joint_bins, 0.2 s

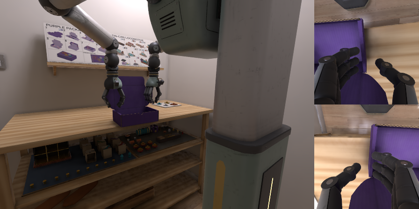R joints 98 26 -119 100 -63 4 68, 511 -131 912, -2 2 -100, -8 100 2, 23, tips 0 -21 145, 23 19 146, 0 19 146, -23 19 146. L joints 93 24 -112 94 -69 3 58, 526 115 909, -1 -2 -100, 20 98 -2, 33, tips 0 27 145, 23 -23 147, 0 -23 147, -23 -24 147. Torso joints 798. Base. Camera -278 398 1059, 80 -57 -18, -58 -82 1

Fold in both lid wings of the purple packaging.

143 141 121 130 130 144 61 50 128 128 128 128 129 128 128 129 128 128 129 128 146 139 116 129 134 147 61 57 128 128 128 128 128 128 128 128 128 128 128 128 126 128 128 128
